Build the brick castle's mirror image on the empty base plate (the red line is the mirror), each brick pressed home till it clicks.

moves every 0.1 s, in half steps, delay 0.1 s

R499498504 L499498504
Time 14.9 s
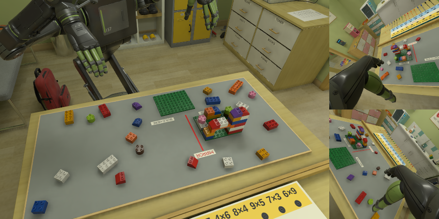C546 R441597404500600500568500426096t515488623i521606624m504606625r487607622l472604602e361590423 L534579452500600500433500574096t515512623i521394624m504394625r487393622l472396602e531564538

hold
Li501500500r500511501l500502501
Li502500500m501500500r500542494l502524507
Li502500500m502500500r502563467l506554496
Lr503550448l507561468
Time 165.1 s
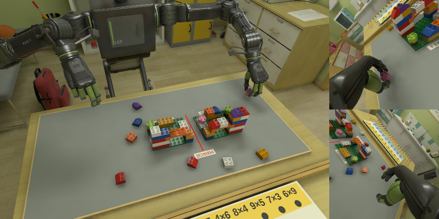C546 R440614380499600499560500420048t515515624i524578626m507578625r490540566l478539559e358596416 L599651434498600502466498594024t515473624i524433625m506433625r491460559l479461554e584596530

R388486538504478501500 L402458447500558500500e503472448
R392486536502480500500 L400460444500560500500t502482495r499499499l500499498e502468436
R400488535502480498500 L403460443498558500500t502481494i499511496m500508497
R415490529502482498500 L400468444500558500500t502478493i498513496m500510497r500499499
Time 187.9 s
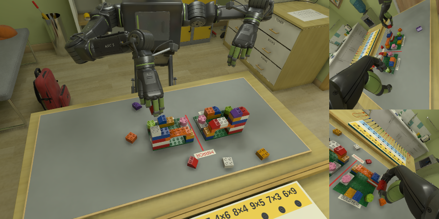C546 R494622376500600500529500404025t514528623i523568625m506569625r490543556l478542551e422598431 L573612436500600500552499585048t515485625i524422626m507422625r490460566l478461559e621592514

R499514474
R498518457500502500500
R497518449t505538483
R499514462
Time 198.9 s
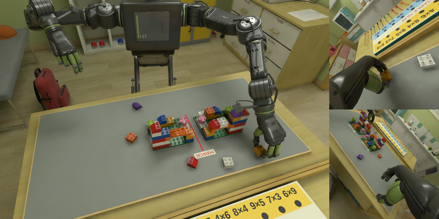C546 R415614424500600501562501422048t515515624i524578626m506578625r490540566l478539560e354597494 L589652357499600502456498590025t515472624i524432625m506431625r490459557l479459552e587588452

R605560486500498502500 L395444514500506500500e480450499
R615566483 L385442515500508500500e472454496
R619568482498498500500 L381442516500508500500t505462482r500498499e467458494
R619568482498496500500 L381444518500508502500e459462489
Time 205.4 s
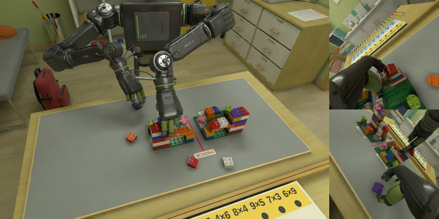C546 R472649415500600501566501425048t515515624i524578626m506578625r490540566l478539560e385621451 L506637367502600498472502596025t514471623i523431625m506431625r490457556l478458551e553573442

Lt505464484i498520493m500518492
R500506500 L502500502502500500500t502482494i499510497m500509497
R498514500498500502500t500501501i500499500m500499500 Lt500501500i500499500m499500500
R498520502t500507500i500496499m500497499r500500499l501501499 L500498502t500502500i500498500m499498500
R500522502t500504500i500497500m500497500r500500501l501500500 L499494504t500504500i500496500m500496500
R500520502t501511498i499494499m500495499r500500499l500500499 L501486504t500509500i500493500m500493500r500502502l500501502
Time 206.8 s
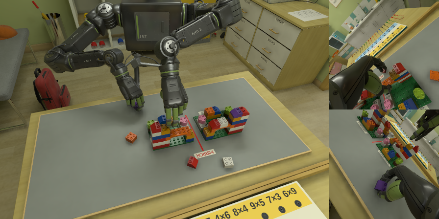C546 R471656414500600499566500425027t515525626i524568627m506568627r490540566l479539560e384625453 L511626372502600499478502598048t514485625i524422625m507422625r490459564l479462557e562566446

Rt504536483i498482494m499483492r500500497l501500497 L580472579502526498500r500500502l500500501e613490563
R502494500t504538482i497477492m499479491r500500497 L584474582502528498500e609498573
R500486500t504537483r500500497l501501497 L584474582502528500500l500499501e606508581
R500474502r500500497 L586476582502528500500e601518588
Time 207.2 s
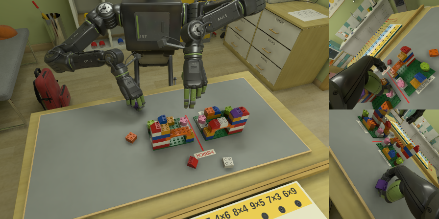C546 R471656414499600499566500425025t515529623i523569625m506569625r490540562l479539556e384625453 L527620389502600499498501600048t514485625i524422625m507422625r490459566l479462559e586562461

R500460500 L586476584502528498500
R508446489500502500500t504538482i499478493r500501497l500500498 L584478584502528498500
R518436474500506502500 L584480582502526498500
R531428452500512502500 L586484582502526498500
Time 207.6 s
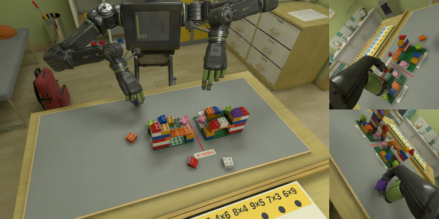C546 R472648413500600499565500424025t515528624i523569625m506568625r490540559l479540554e385621450 L545616408501600499520501598048t514485625i524422625m507422625r490459566l478461559e607569482

R541424431500518500500r500501498l500501499 L586486582504528499500
R550426416500522500500 L582486580504526499500
R555428406500524500500 L577488575502524498500
R557436405500526500500m499480492r499501499l500501499 L564490565502522498500
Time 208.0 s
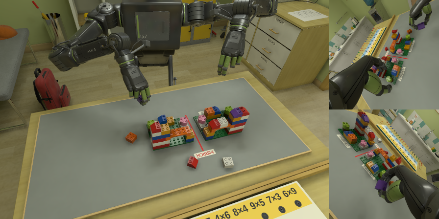C546 R481632399499600500555501417025t515528624i525568625m506568625r490541557l479541552e400613439 L562613426500600500539500592048t514485625i524422625m507422625r490459566l478461559e619583503

R557448407498526500500e595446466 L550492551504516499500
R555468408498526500500e592456478 L530492532502510498500
R550486412498524498500e591468486 L514496516502506500500
R542502427498520500500 L503498506
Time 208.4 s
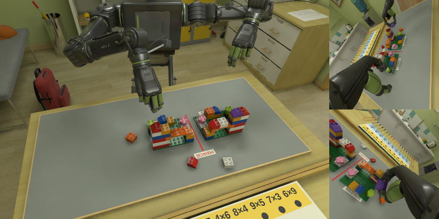C546 R494621378499600501538502408025t515528624i525568625m506568625r490542556l478542551e421602431 L573611437500600500551500586048t514485625i524422625m507422625r490459566l478461559e621593515

R532510444496514499500
R519512464496510499500
R507512481
hold
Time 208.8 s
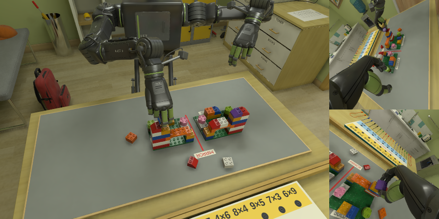C546 R502623365499600501527502404025t515528624i525568625m506568625r490542556l478542551e436598430 L574612437500600501552499585048t514485625i524422625m507422625r490459566l478461559e621593515

R498502500 L498496502
hold
hold
hold
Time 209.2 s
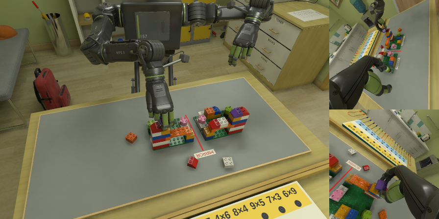C546 R502624364499600501527501404025t515528624i525568625m506568625r490542556l478542551e437599430 L574611437500600501552499585048t514485625i524422625m507422625r490459566l478461559e621593515

hold
L496498501
R496498501t506539482i496479493r500501500
L496498501
hold
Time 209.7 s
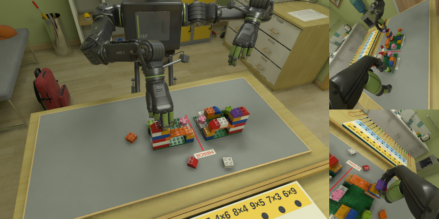C546 R502624364500600501527501404025t515528624i524568625m506568625r490542556l478542551e436599430 L574611437500600501552499585048t514485625i524422625m507422625r490459566l478461559e621593515

hold
hold
hold
hold
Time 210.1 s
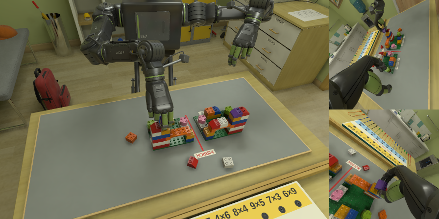C546 R502624364500600501527501404025t517528624i522569625m505568625r490543556l478542551e436599430 L574611437500600501552499585048t514485625i524422625m507422625r490459566l478461559e621593515

Rt502539481
hold
hold
R497496504498498500500
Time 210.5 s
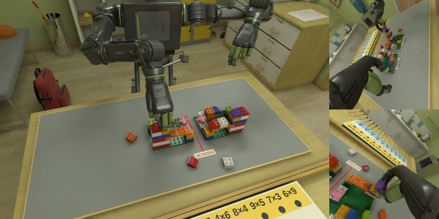C546 R502624364500600501527501404025t516528624i522568625m505568625r490543556l478542551e436599430 L574611437500600501552499585048t514485625i524422625m507422625r490459566l478461559e621593515

R499496508496492503500
R499500508496492503500
R499504506
R498508502498498500500
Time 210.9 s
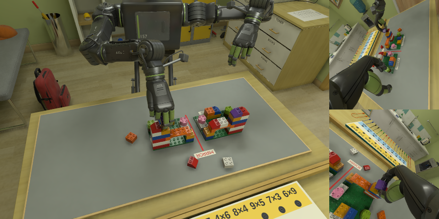C546 R502624365498600498531499405025t516528624i522568625m505568625r490543556l478542551e435599430 L574611437500600501552499585048t514485625i524422625m507422625r490459566l478461559e621593515

R496508501
R496508501
R496508501t502539481
R496508501
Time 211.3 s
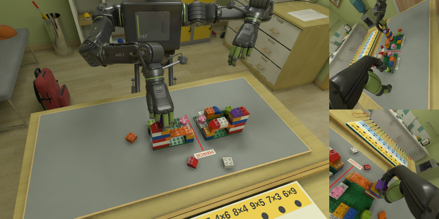C546 R502626364498600497532498405025t516528624i522568625m505568625r490543556l478542551e434601430 L574611437500600501552499585048t514485625i524422625m507422625r490459566l478461559e621593515

R498508502
R498508502
R498506502
R498504502
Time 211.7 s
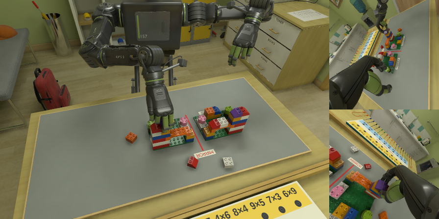C546 R501629364498600497531498405025t515528624i522568625m505568625r490543556l478542551e434602430 L574612437500600501552499585048t514485625i524422625m507422625r490459566l478461559e621593515

R498502500
R498500498
R500500500
R501500504t502539482
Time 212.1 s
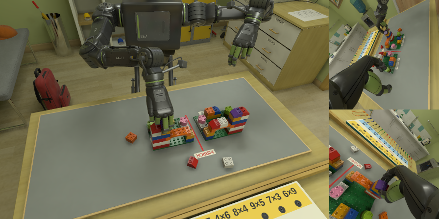C546 R502630364498600497531498405025t515528624i522568625m505568625r490543556l478542551e434603430 L574611437500600501552499585048t514485625i524422625m507422625r490459566l478461559e621593515

R499498508
R495498509
R491498505
R490500499
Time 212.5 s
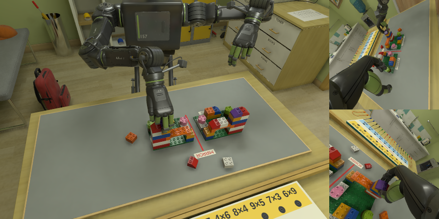C546 R501630365498600497531498405025t515528624i522568625m505568625r490543556l478542551e433603430 L574612437500600501552499585048t514485625i524422625m507422625r490459566l478461559e621593515

R492502497
R498504500
R502508502
R499510504
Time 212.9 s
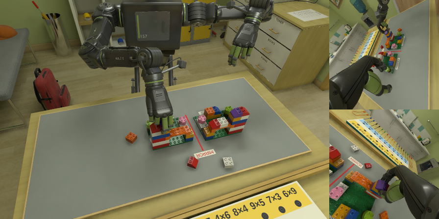C546 R501630365498600497531498405025t514528624i522568625m505568625r490543556l478542551e433603430 L574611437500600501552499585048t514485625i524422625m507422625r490459566l478461559e621593515

R497512504 L498498502
R497516506
R497520506
R497524506
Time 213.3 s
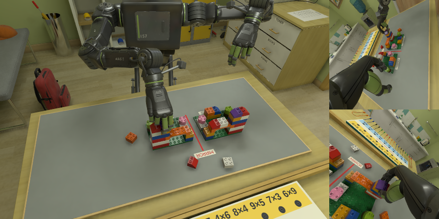C546 R501631365498600496531497405025t514528624i522568625m505568625r490543556l478542551e433604431 L574611437500600501552499585048t514485625i524422625m507422625r490459566l478461559e621593515

R497528506
R498500500500500500500t506539482
R498498500502500500500
hold
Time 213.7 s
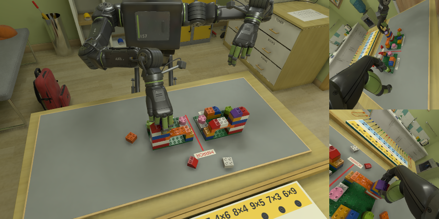C546 R501631365498600495531496405025t515528624i522568625m505568625r490543556l478542551e433604431 L574612437500600501552499585048t514485625i524422625m507422625r490459566l478461559e621593515

hold
hold
hold
R500500502502500500500t504536485i499481494m500482493
R500500502504500501500t501517495i500491498m500492497
